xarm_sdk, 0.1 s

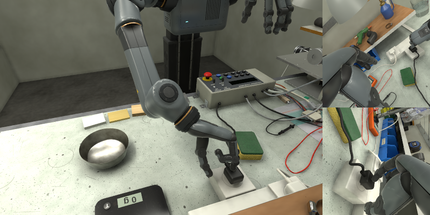R 761 -234 86, 55 2 -83, 18 97 14, 28, tips 17 16 123, 26 77 125, 6 44 75, -13 40 66. L 527 -32 350, 0 0 -100, -100 0 0, 96, tips 17 13 122, 29 -106 123, 6 -107 125, -18 -107 121. Camera 1016 -446 488, -79 21 -58, 28 96 -3
right.set_servo_cartesian([761.4, -233.6, 86.0, 170.7, 32.5, 164.7])
right.set_gripper_position(249)
right.move_thumb(16.8, 15.9, 123.3)
right.move_index(26.3, 77.0, 124.5)
right.move_middle(5.6, 43.9, 74.7)
right.move_ring(-13.1, 40.2, 66.4)
left.set_servo_cartesian([527.5, -31.7, 349.8, -179.9, 0.0, -90.0])
left.set_gripper_position(850)
left.move_thumb(16.8, 12.6, 122.0)
left.move_index(29.1, -106.0, 123.5)
left.move_middle(5.6, -106.9, 124.6)
left.move_ring(-18.0, -107.0, 121.0)

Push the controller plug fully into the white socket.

right.set_servo_cartesian([761.4, -235.3, 68.7, 172.0, 32.1, 165.5])
right.move_thumb(16.9, 16.1, 123.3)
right.move_index(26.2, 76.8, 124.9)
right.move_middle(5.6, 43.8, 74.1)
right.move_ring(-13.3, 39.9, 66.3)
left.set_servo_cartesian([526.1, -31.4, 349.7, -179.8, 0.0, -90.0])
